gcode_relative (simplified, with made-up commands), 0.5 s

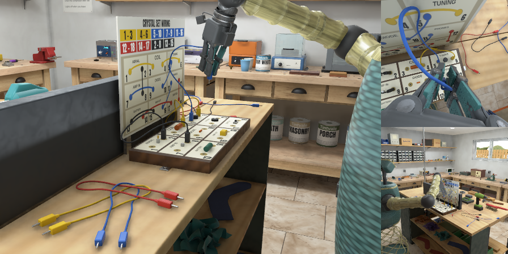R 683 -255 1087, 37 -10 -93, -24 -97 1, 11. Base. Camera 52 684 1219, 57 -77 -27, -80 -60 2

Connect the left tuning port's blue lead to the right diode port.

G91 G1 X-21.3 Y48.5 Z-53.6 A0.1 B0.2 C18.5 S2.1
